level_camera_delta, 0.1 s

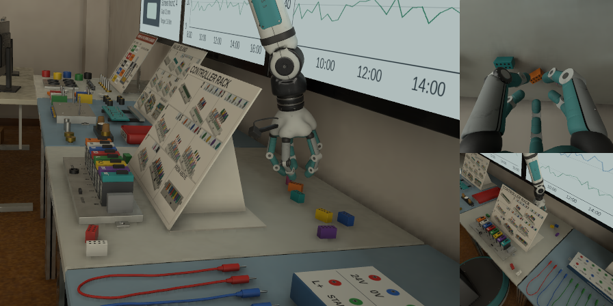R 187 324 1231, 22 97 12, 43 -21 87, 46, tips 0 -31 146, 29 -10 147, 18 25 146, -18 25 146, -29 -10 146. Base. Camera 1160, 2 24 97, 100 -9 0

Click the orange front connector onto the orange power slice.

R502501503501500500501t500500500i500500500m500500500r500500500l500500500 B500500500
